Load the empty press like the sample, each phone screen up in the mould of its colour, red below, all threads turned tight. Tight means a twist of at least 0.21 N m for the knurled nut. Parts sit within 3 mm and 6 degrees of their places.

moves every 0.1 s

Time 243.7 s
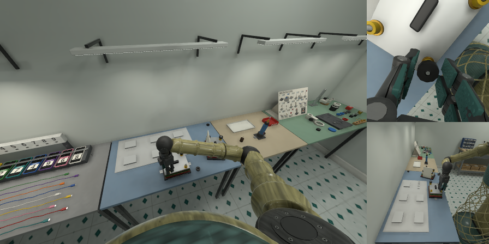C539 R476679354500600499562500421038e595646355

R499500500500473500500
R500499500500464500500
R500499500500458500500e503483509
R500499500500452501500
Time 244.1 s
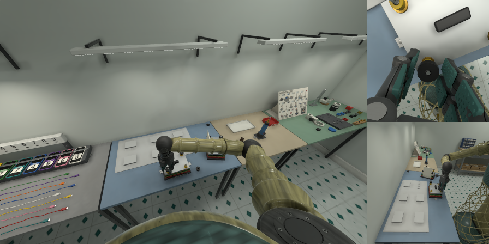C539 R476679354500600499595500469038e596638360

R500500499500449500500e503484508
R500500499500448500500
R499500500500448501500e502483508
R500499500500448501500
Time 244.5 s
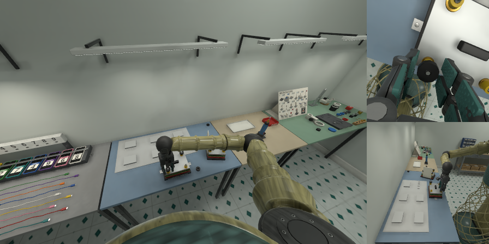C539 R477679354500600499589501546038e597630363

R500499500500449500500e501484507
R500499500500448500500
R499500499500448500500e500485507
R500500500500449500500
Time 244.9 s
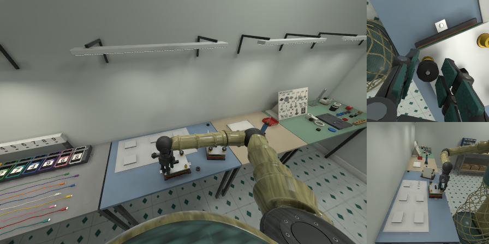C539 R477678354500600499529501596038e597622367

R499499500500449501500e500486505
R500499500500448501500
R500500499500448500500e499487505
R499499500501448500500
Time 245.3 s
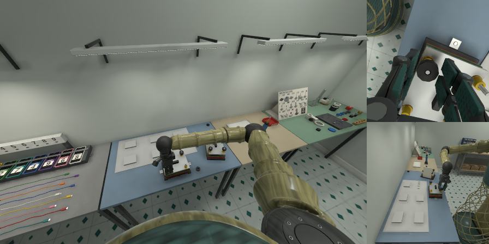C539 R477679354500600499452501588038e596616369

R499500500500448500500e498487505
R500499500500448500500
R500500499500448500500e499486505
R500500500500449500500e499489504
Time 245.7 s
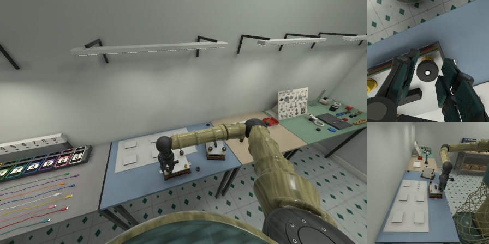C539 R477679354500600499404500526038e595610372

R499499500500448500500
R499499500500448501500e498486504
R500499500500449501500e499490502
R500500499501448500500
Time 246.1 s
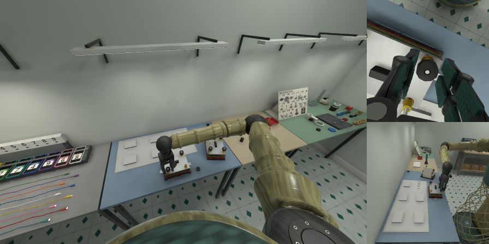C539 R477678354500600499414499450038e595604373

R500500500501448500500e496487504
R499500500500448500500
R499499500500449500484e497489503
R500499500500476500500
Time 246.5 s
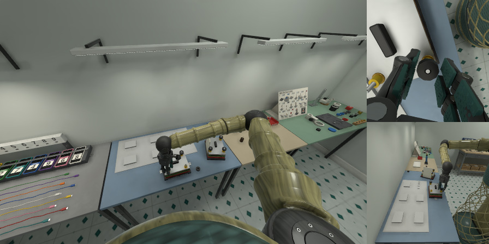C539 R476679354500600499470499405030e593599375

R500500500500518500500
R500500500500544500500e503511497
R500500500500551500500
R500500499500553500492e503514496
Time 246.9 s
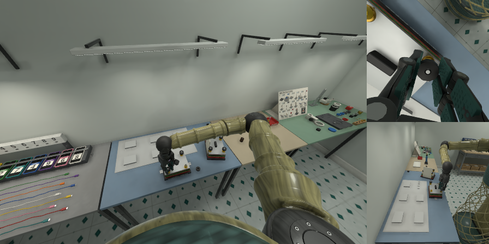C539 R477678354500600500419500441027e594601374

R499500499500553500500
R499500499499552500500e502514496
R499500499499551500500
R499500499499552500500e502515495
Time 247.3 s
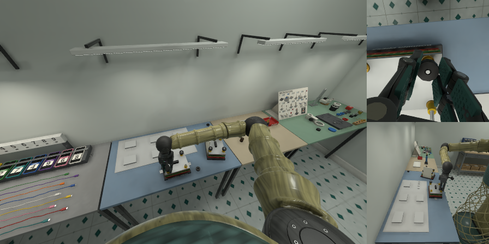C539 R477678354500600500401500517027e595607372

R499500499499552500500
R499500499500552500500e502516495
R499500499500552500500
R499500499499552500500e501515495
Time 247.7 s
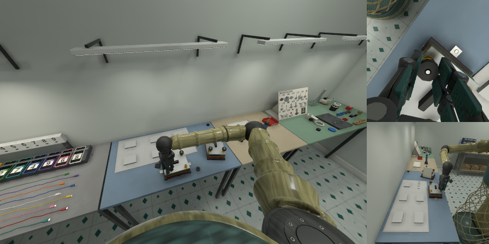C539 R477678354500600500444500583027e596613370

R499500500499552500500e501517494
R499500500499552500500
R499500500499552500500e501515494
R499500500499552500500
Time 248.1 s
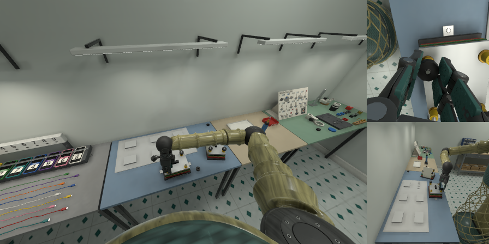C539 R477678354500600499520500598027e597620368

R499500500500552500500e500517493
R499500500500552500500
R499500500500552500500e500517493
R499500500500552500500
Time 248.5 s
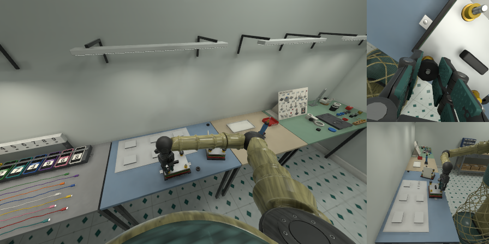C539 R477678354500600500584500554027e597627365

R499500501500552500500e500518492
R499500501500552500500
R499500501500553500500e499519491
R499500501500553500500
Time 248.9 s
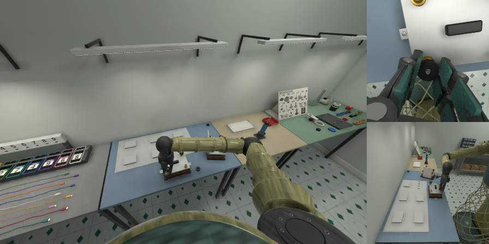C539 R477678354500600499597500478027e596635361

R500499501500552500500e498520489
R500499501500552500500
R500499501500543500500
R500499501500524500500e499510495
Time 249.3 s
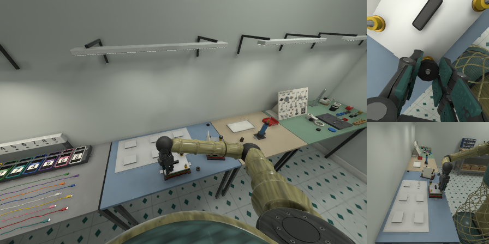C539 R476679354500600499561500421027e595642357

hold
hold
hold
R500500500500500500500
hold
hold
hold
R500500500500500500500
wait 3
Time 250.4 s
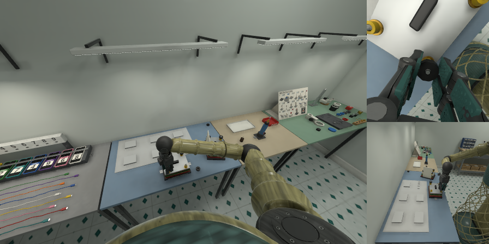C539 R476678354500600499559500419027e595644356

R500500500500500500511
hold
R500500500500499500500
R500500500
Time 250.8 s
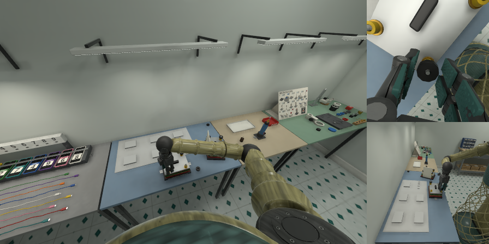C539 R477678354500600499560500420038e595644356

R500500500500497500500
R500500500500480500500
R499500500500460500500e502486508
R499499500500451500500
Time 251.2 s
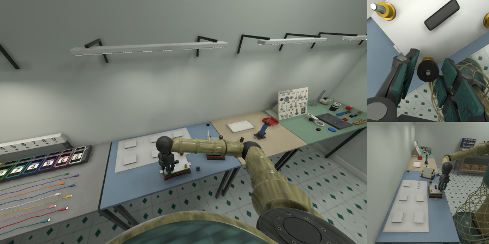C539 R476679354500600499587500450038e596640358

R500499500500448500500e503481510
R500500500500448501500
R500500499500448501500e502483508
R500499500500448500500
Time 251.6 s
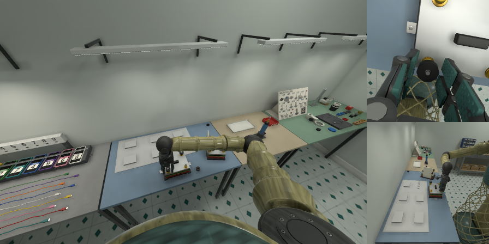C539 R477679354500600499596500528038e597632363

R500499500500448500500e500483508
R499499500500449501500
R500500499500448501500e501485506
R500500500501448500500
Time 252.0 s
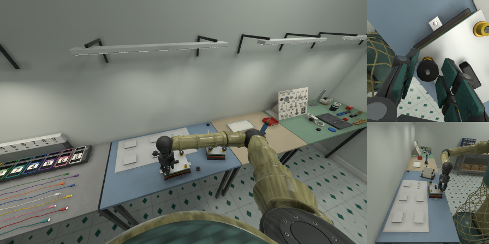C539 R477679354500600499547501588038e597624366

R499500500501448500500e499486506
R499499500500448500500
R500499499500448500500e499486505
R500499499500448500500
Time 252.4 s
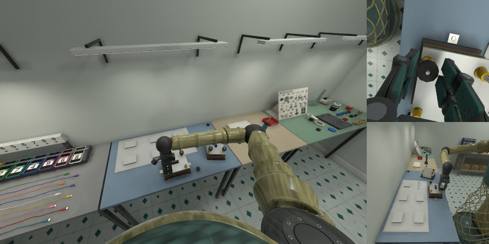C539 R477679354500600500469500595038e596617369

R500500500500449500500e499487505
R499500500500449500500
R499500500500448500500e498486505
R499499500500448500500e499488504
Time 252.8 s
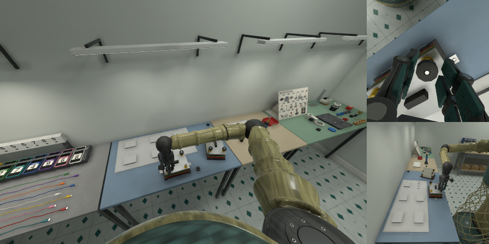C539 R476679354500600500411500545038e596611371

R500500499500448500500
R500499500500449500500e499487504
R499499500500449500500
R500500500500448500500e498487504
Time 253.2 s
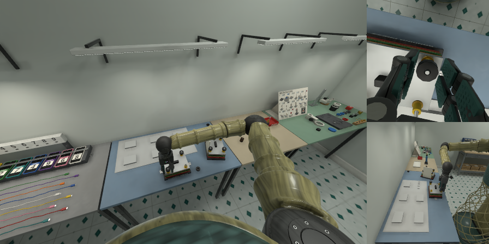C539 R476679354500600499405500468038e594605373

R500499500500447500500
R500499500500448500500e498489503
R499499500500448501500
R499500499500449501484e498488503
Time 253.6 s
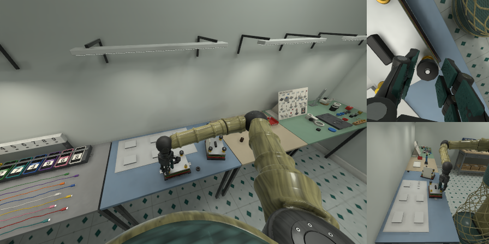C539 R476679354500600499457499410038e594599375

R500500500501476500500
R500500500500519500500e501507498
R500500500500545500500
R500500500500552500500e502514496
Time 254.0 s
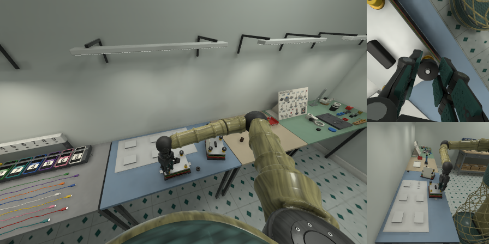C539 R476679354500600500432500427029e594600374

R500500499499552500500
R500500499499552500490e503513496
R500500499499551500500
R500500499499552500500e502513496
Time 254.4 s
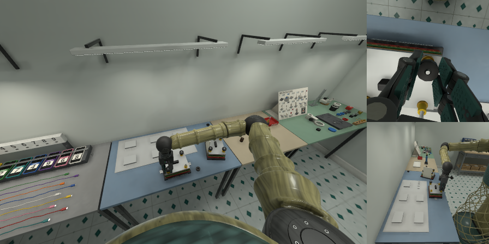C539 R477679354500600500400500497028e595605373

R499500500499552500500e502516495
R499500499499552500500
R499500499500552500500e502515495
R499500500500552500500
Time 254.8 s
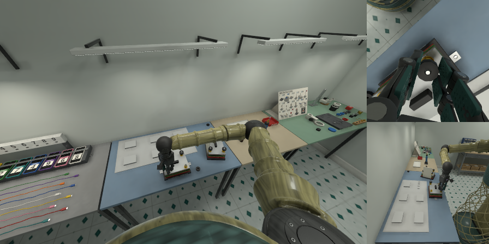C539 R477679354500600500429500570028e596612371

R499500500499551500500e502515495
R499500500499552500500
R499500500499552500500e501516494
R499500500499552500500
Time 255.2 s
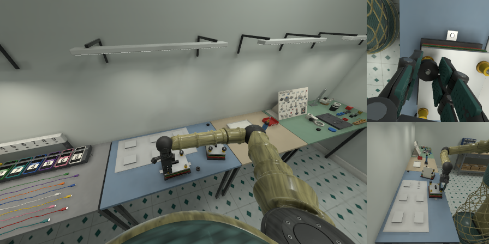C539 R477679354500600500500500600027e596618369

R499499500499552500500e501517493
R499499500499552500500
R499499500499552500500e500517493
R499499500500552500500
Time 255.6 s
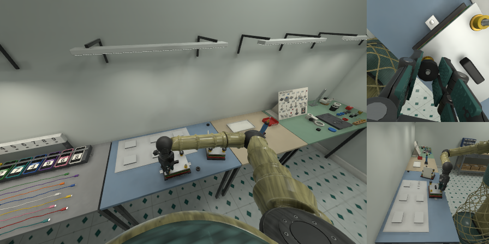C539 R477679354500600500572500569027e597625366

R499499500500552500500e500518492
R499499500500551500500
R499499500500552500500e500518492
R499499500499552500500
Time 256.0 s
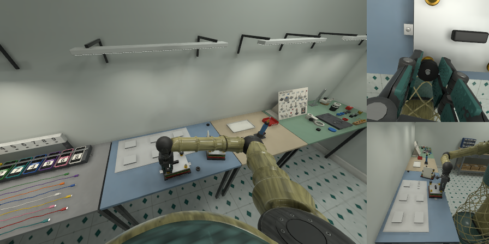C539 R477679354500600500600500498027e596633362

R500499501499552500500e499518491
R500499501500552500500
R500499500500552500500e497520489
R500499500500544500500
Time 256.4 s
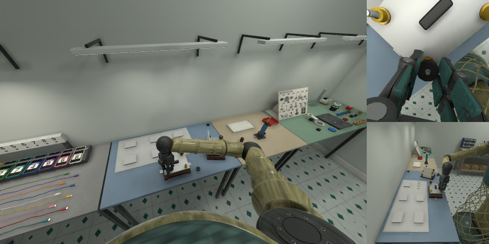C539 R477679354500600499569500428027e596641358

R500499500500523500500
hold
R500499500500501500500
hold
hold
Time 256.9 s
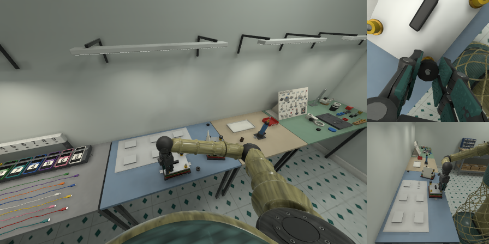C539 R477679354500600499560500420027e595643357

R500499500500500500511
R500500500
hold
hold
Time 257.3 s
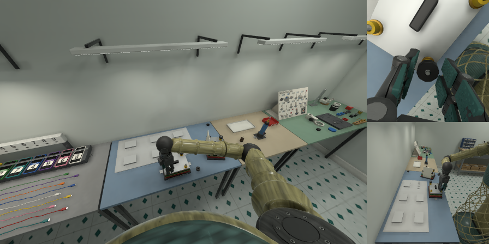C539 R477679354499600499560500420039e595643357

R500500500500492500500
R500500500500471500500e501490505
R499500500501454500500
R499500499500449500500e502482510
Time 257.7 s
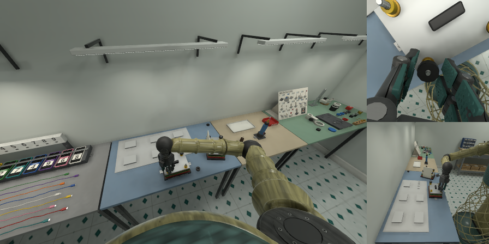C539 R477679354500600500591500458039e596639359

R500499500500449500500
R500499500500449500500e502483509
R500499500500448500500
R499500499500448501500e501484507
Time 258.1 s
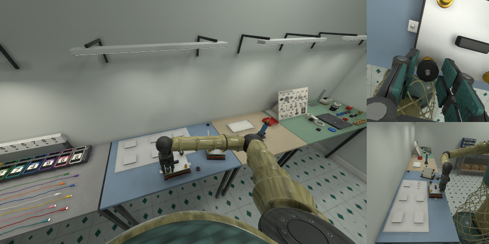C539 R477679354500600500594500535039e596630363

R499499500500448501500
R500500500500448500500e501484507
R500500500500448500500
R500500500500448500500e500486506
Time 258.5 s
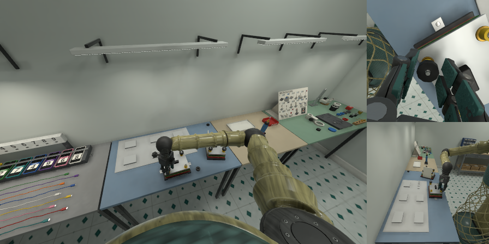C539 R477679354500600500540500592039e597623367

R499499500500449500500
R500499499500448500500e499487505
R500499500500448501500
R500500500500449501500e500485505
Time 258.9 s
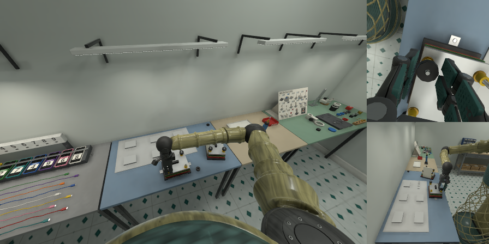C539 R477679354500600499462500593039e596617369

R499499500500448500500e498485506
R499499500500448500500e497487505
R499500499500448500500
R500500499501448500500e498488504
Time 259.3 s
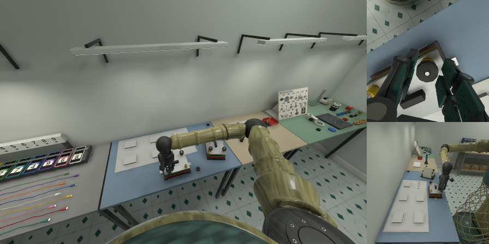C539 R476679354500600499407500537039e595610372

R500499500501449500500
R500500500500449500500e498487504
R499499500500449500500
R499500500500449500500e498487504
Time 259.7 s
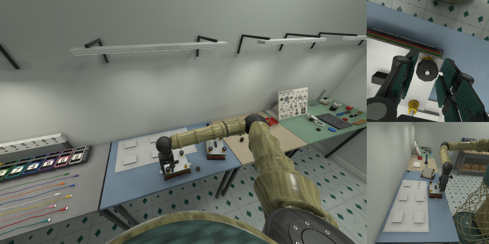C539 R476679354500600500408500460039e594604373

R500499500500448500500e498489503
R500500499500448500500
R500500500500448500500e498486504
R500499500500455500484
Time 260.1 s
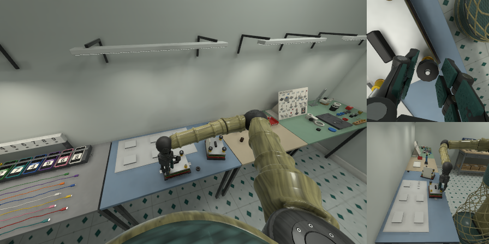C539 R477679354500600499463499407039e593598375

R500499500500493500500e501499500
R500500500500532500500
R500501499500549500500e504515496
R500501499500552500500
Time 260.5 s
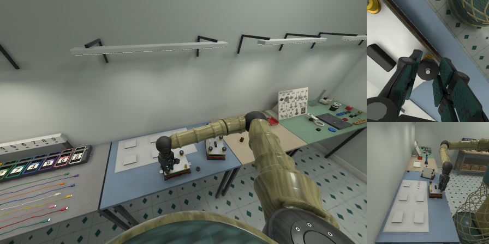C539 R476679354500600500427500432029e594600374

R500501499499553500500e503514496
R500500499499553500490e503516495
R500500499499553500500
R500500499499553500500e502515495
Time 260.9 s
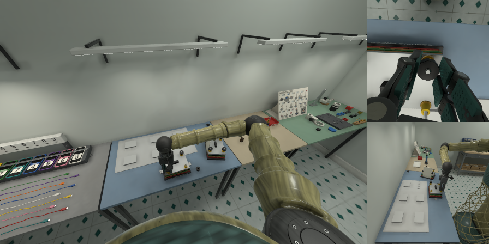C539 R477679354500600500400500505029e595606373

R499500499499553500500
R499500499499552500500e502515495
R499500499499552500500
R499500499499552500500e502515495
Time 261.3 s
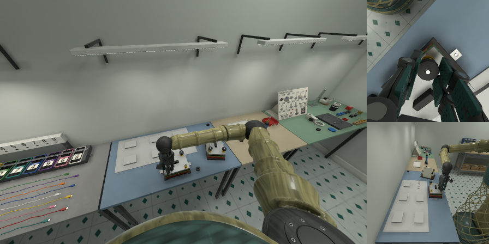C539 R477679354500600500434500575029e596612371

R499500499499552500500
R498500499499553500500e501517494
R498500499499553500500
R498500500499553500500e501517494
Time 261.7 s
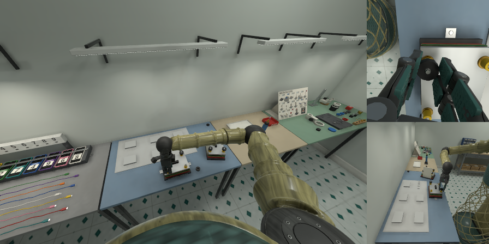C539 R477679354500600500508500600029e596618368

R498500500499552500500
R498500500499552501500e501517493
R498500500499552501500
R498500501500553501500e500518492
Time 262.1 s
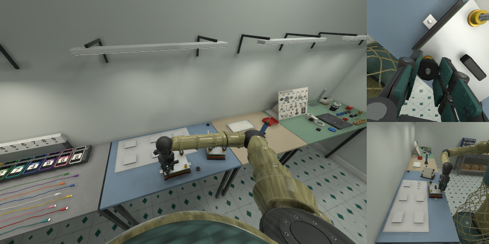C539 R477679354500600500576500564029e596625366

R498500501500553501500
R499500501500552501500e500518491
R499500501500553501500
R499500501500553501500e500519490
